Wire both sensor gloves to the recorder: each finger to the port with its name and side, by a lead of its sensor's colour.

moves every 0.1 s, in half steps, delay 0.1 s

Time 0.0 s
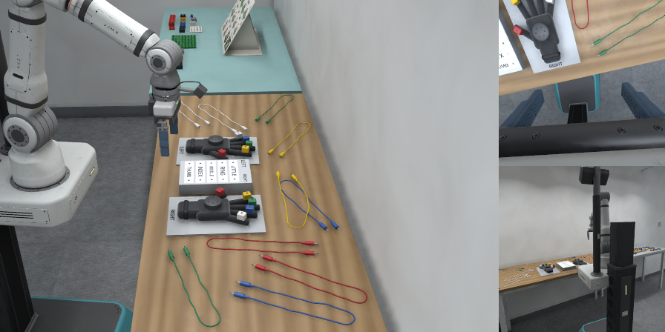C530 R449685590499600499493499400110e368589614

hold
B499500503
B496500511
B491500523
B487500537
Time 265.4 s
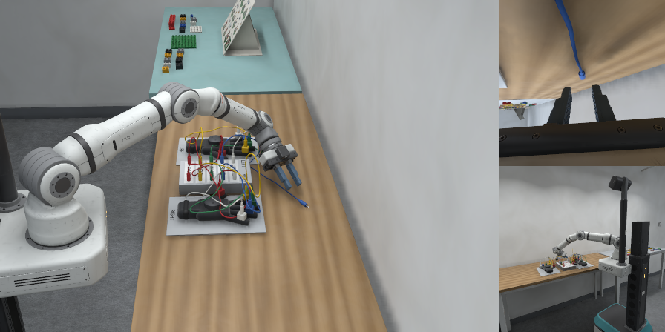C530 R537750644547557433582500557028e452672626

R506506492
R515514478
R523522468
R528526463
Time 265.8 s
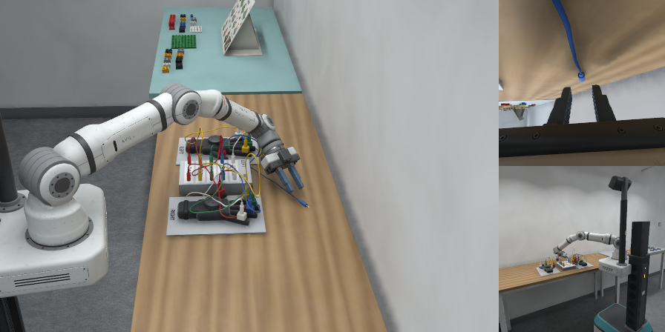C530 R539752641547557433582500558028e453672625

R523528468500498500500
R515524478
R507518488
R503512495500500500472
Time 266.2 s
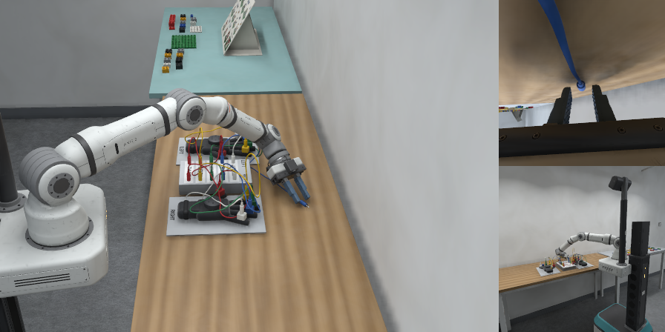C530 R543758635548557433581500558028e456675622

hold
hold
R500500500
hold
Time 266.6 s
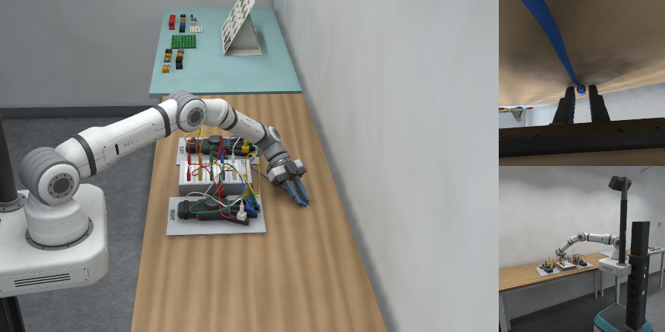C530 R544759635548557433581500558014e456676622

hold
hold
hold
R498478500
R500450500
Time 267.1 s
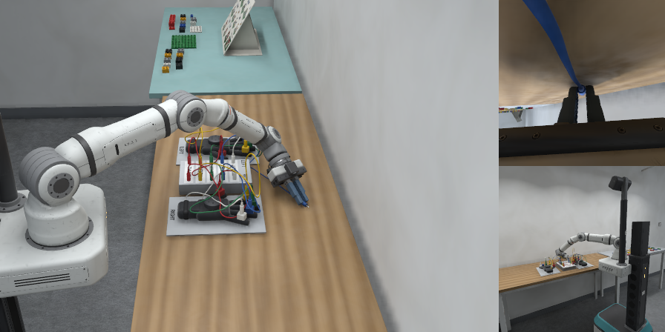C530 R544759635548557433581500558010e456676622

R500418500
R498398500
R495380505503502497500
R489372515507504494500
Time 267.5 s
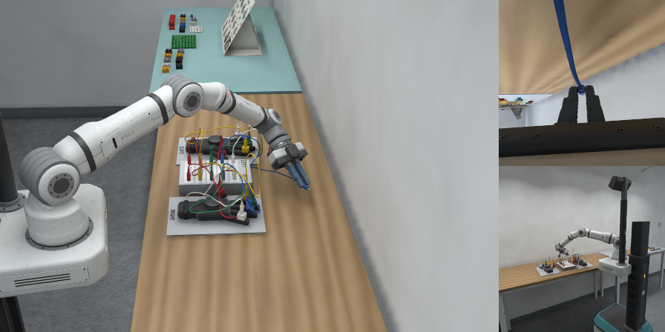C530 R543740635548557433581500558010e455664620

R478382536523506482500
R464402558541510472500
R450430577552516469500
R445454589557518470500
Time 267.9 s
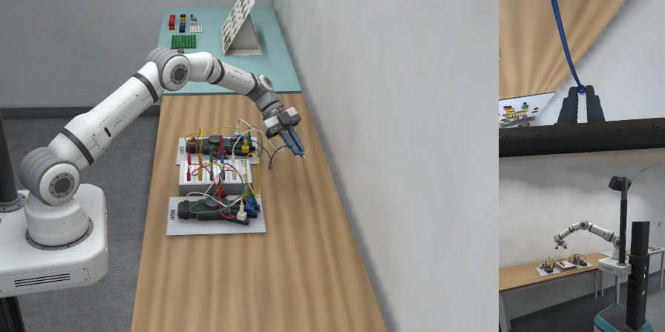C530 R538717644554562443582475551010e447645618

R442478596560520474500
R440488594562522477500
R441494592563526481500
R443496589564528485500
